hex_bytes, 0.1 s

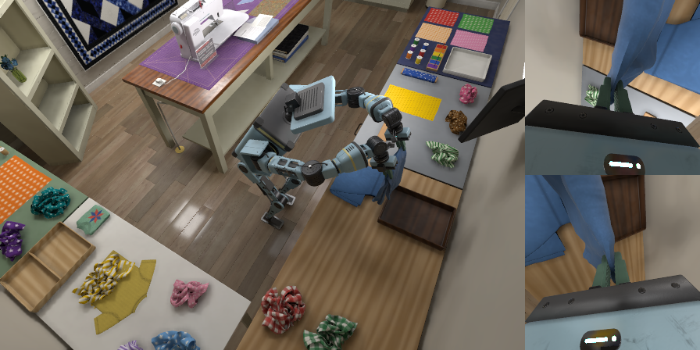R 527 1244 813, 44 86 -25, 74 -50 -45, 9. L 635 1247 986, 43 86 -26, -73 50 46, 8. Base. Camera 1576, -6 82 56, 100 8 0

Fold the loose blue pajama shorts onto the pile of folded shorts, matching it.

800800800800800800F36800800800800800800F687E2867802
